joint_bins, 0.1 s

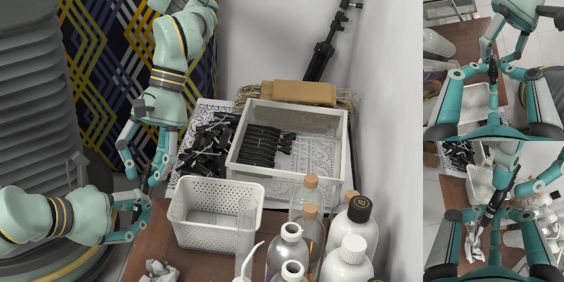R joints 62 2 -62 30 -84 77 147, 620 90 616, -4 88 -47, 98 12 16, 11, tips 0 -22 147, 10 6 143, -2 6 145. L joints 57 33 -52 92 -136 90 -97, 594 118 670, 27 -47 -84, -48 -82 31, 28, tips 0 22 146, 18 -11 146, -19 -11 146. Torso joints 141. Camera 1201 -183 1237, -65 47 -60, 58 81 1

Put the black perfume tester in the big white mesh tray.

128 128 128 128 128 128 128 0 128 128 128 128 128 128 128 128 128 128 128 128 128 128 128 128 36 128 127 128 128 128 128 128 128 128 128
